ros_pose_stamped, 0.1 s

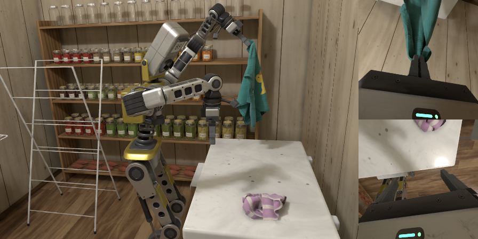R 348 -398 1112, 0 0 -100, 0 -100 0, 110. L 503 7 1428, 69 -7 -72, 9 100 -1, 3. Base. Camera 388 -1528 1535, -14 94 -30, 99 13 -4
right_pose: {position: {x: 0.3478, y: -0.3983, z: 1.1123}, orientation: {x: -1.000, y: 0.000, z: 0.000, w: 0.000}}
right_gripper: {position: 0.1100}
left_pose: {position: {x: 0.5026, y: 0.0067, z: 1.4281}, orientation: {x: 0.041, y: 0.925, z: -0.020, w: 0.376}}
left_gripper: {position: 0.0028}
base: {forward: 0.0000, left: 0.0000, turn_left: 0.000}

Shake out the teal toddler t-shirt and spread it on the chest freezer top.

right_pose: {position: {x: 0.3478, y: -0.3985, z: 1.1122}, orientation: {x: -1.000, y: 0.000, z: 0.000, w: 0.001}}
left_pose: {position: {x: 0.5031, y: 0.0081, z: 1.4369}, orientation: {x: 0.040, y: 0.923, z: -0.018, w: 0.382}}
left_gripper: {position: 0.0011}
